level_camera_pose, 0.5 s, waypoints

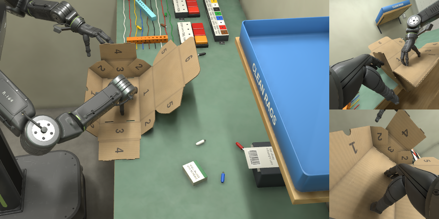R -149 961 948, -4 100 4, 8 -3 100, 81, tips 13 -7 102, 18 88 105, 3 90 105, -10 90 102, -24 88 86. L -254 870 1137, 32 87 -39, -88 42 22, 81, tips 13 11 103, 17 -88 105, 3 -89 105, -11 -90 102, -24 -88 86. Base. Camera 1835, 0 72 69, 100 0 0
R463740487496600504508497600081t500500500i500500500m500500500r500500500l500500500 L437717534532587461412542522081t500500500i500500500m500500500r500500500l500500500 B500500500

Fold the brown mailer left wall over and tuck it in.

R463742487495600503508498600080t503500500i500501500m498503500 L436726551533586461412543520081i501496498
